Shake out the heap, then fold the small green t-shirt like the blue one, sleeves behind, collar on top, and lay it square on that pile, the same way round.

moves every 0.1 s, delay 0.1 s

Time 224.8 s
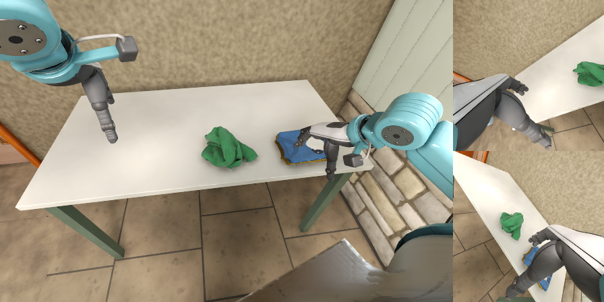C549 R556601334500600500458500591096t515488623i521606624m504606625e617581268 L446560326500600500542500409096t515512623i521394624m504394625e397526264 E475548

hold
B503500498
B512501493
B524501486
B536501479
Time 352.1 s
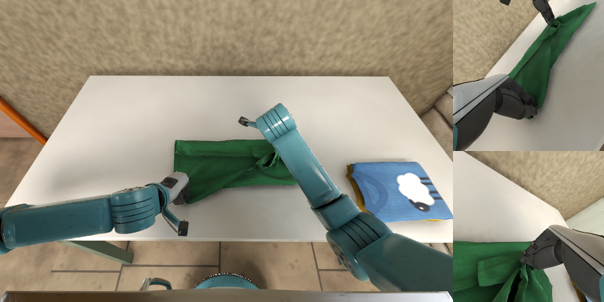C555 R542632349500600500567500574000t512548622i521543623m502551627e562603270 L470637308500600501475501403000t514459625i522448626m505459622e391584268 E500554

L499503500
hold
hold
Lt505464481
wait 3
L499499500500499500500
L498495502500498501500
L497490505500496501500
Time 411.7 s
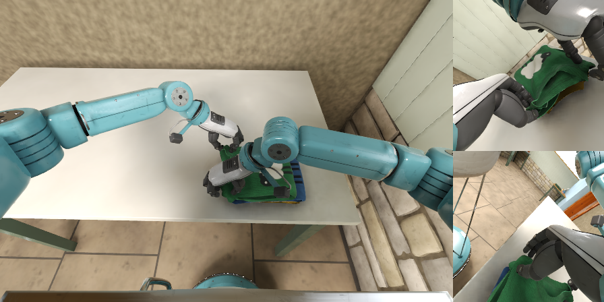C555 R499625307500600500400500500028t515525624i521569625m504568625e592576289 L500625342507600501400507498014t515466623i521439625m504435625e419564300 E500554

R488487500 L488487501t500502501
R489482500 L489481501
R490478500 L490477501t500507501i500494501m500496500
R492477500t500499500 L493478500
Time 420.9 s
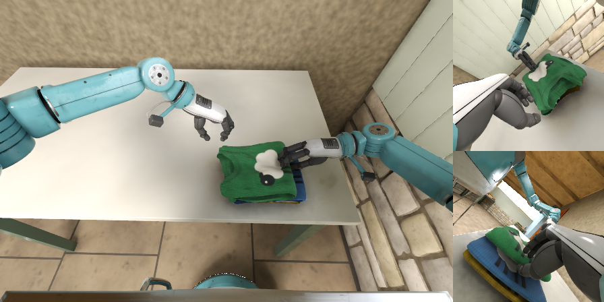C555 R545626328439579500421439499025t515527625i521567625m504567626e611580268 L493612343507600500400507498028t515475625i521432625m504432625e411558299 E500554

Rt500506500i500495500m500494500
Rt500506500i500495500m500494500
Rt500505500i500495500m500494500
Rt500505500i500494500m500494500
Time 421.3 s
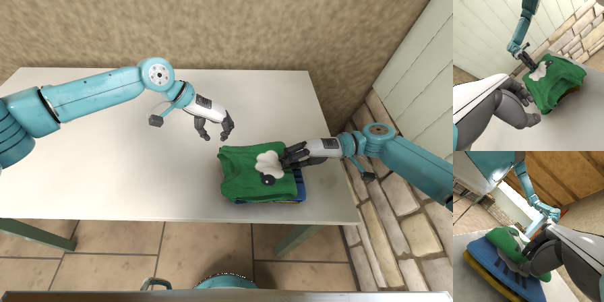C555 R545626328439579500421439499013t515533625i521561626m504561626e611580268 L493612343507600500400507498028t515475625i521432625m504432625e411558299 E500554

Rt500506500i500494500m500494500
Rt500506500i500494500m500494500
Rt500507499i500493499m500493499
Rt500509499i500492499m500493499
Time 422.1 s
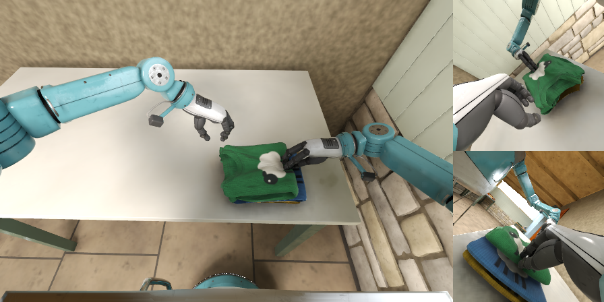C555 R545626328439579500421439499001t515536626i522552626m504551627e611580268 L493612343507600500400507498028t515475625i521432625m504432625e411558299 E500554

Rt505542479i497474487m501485491
hold
hold
hold
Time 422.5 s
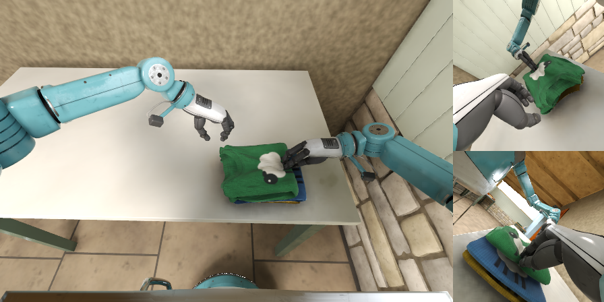C555 R545626328439579500421439499000t515539626i522551626m506552627e611580268 L493612343507600500400507498028t515475625i521432625m504432625e411558299 E500554

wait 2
R502499500
R503498500
R505498500
R506498500
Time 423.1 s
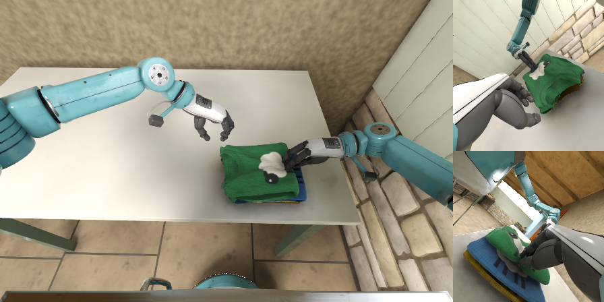C555 R546625328439579500421439499000t515539626i522551626m506552627e611580268 L493612343507600500400507498028t515475625i521432625m504432625e411558299 E500554

R507499500
R508500499e504496500
R509501499e504496500
R509501500e502498499
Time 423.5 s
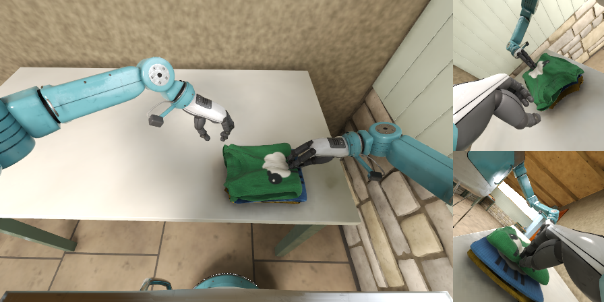C555 R549625328439579500421439499000t515539626i522551626m506552627e612579267 L493612343507600500400507498028t515475625i521432625m504432625e411558299 E500554

R507501500e501499499
R507502500e501499499
R506502500e500499499
R505501500
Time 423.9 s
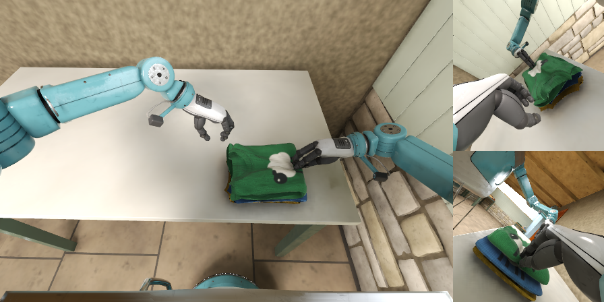C555 R552625328439579500421439499000t515539626i522551626m506552627e613578267 L493611343507600500400507498028t515475625i521432625m504432625e411558299 E500554

hold
hold
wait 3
Rt504531485i497482491m499490493
Rt502510494i499499497m498503497
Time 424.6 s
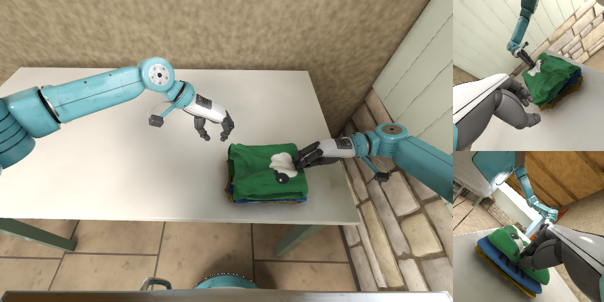C555 R553626328439579500421439499000t515539626i522551626m506552627e613578267 L493612343507600500400507498028t515475625i521432625m504432625e411558299 E500554

Rt500491498i499513499m498511498
Rt500486499i499517501m499513499
Rt501484500i499516500m499514500
Rt500491501i500507500m500507501
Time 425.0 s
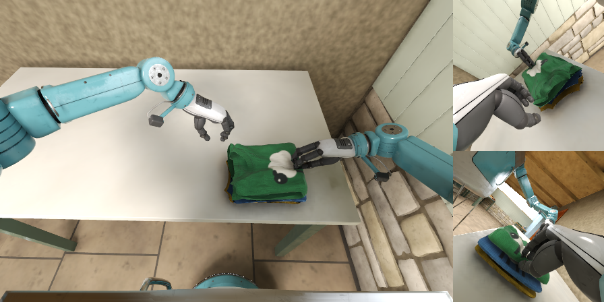C555 R553626328439579500421439499018t515531624i521565626m504563625e613578267 L493612343507600500400507498028t515475625i521432625m504432625e411558299 E500554

Rt500498500i500501499m500502500
Ri500498500m500499500
Rt500501500
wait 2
R504495500 L497497500t500504500i500496500m500496500
R509489500 L494493500t500509500i500490500m500491500
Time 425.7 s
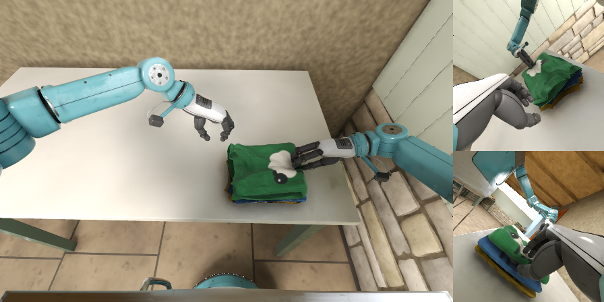C555 R553626328439579500421439499027t515526624i521567625m504568625e613578267 L493612343507600500400507498028t515475625i521432625m504432625e411558299 E500554

R514482500 L489488500t500514500i500485500m500486500
R518477500500501499500 L484485500500499500500t500513500i500487500m500488500
R521471497500502495500 L476482498500496499500m500492500e477488491
R523466494500502491500 L470480497500493497500e469487485
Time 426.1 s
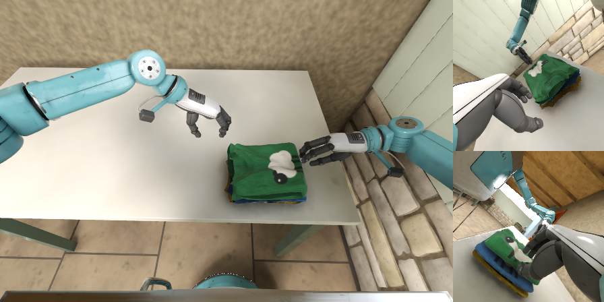C555 R559619328439579500421439500026t515526624i521567625m504568625e617575265 L488607343507600501400507497053t515487625i521419626m504419625e407556298 E500554

R523465491500503488500 L463479495500491497500
R522467489499503488500 L460480494500491497500
R518471489499503490500 L462482493500492497500
R515476489499502492500 L467487493499494498500
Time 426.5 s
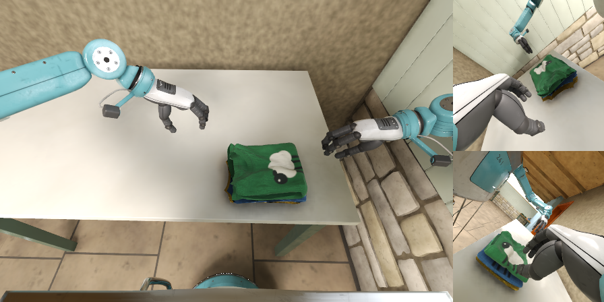C555 R569604324453588502412453503026t515526624i521567625m504568625e627562258 L473598341511599502402511485060t515491625i521416625m504416625e392551290 E500554

R511483491500501494500 L474490495499495499500
R507488494500501496500 L480493496500497499500
R504494497 L489497498
L497500500500499500500
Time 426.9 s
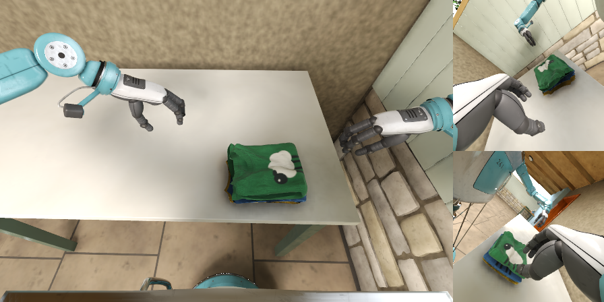C555 R575596320462592503408462506026t515526624i521567625m504568625e631554253 L461593339513599503403514478060t515491625i521416625m504416625e383549282 E500554

R500501500
hold
Rt500497500i500503500m500503500 Lt500502500i500498500m500498500
R499498499500500499500t500491500i500509500m500509500 L499498499t500508500i500492500m500492500
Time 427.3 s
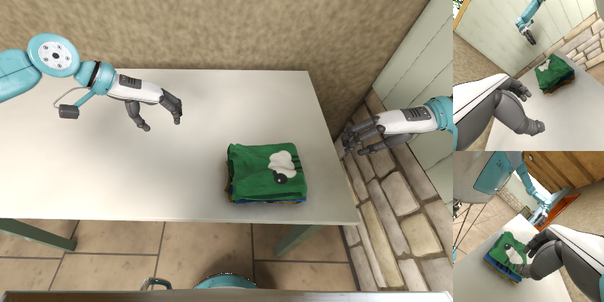C555 R575596320462592503408462506026t515526624i521567625m504568625e631554252 L460593339514599503404514477060t515491625i521416625m504416625e383549281 E500554

R499496498t500486500i500514500m500514500 L498496498t500513500i500487500m500487500
R499493497500501500500t500483500i500517500m500517500 L496494496t500517499i500485500m500483500
R499492496t500482500i500518500m500517500 L495493494t500515498i500489499m500485499
R498490495500501500500t500482500i500518500m500518500 L494491493500499499500i500492498
